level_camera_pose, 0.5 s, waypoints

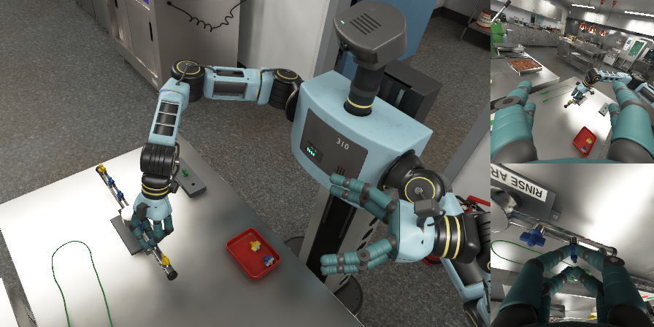R -184 773 506, -14 94 -30, 89 -1 -45, 0, tips 18 -7 131, 19 10 131, -19 7 130, -19 -4 131. L 163 447 332, -95 19 25, 20 -24 95, 112, tips 19 66 131, 19 -66 131, -19 -66 131, -19 66 131. Base. Camera 1738, 4 70 71, 100 -6 0
R454693376486594470589499455000t500500500i500500500m500500500r500500500 L541612333405519525520476595112t500500500i500500500m500500500r500500500 B500500500

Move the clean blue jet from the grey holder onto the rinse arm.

R455691376486594469592501460008t500495501i500505500m500505500r500495500
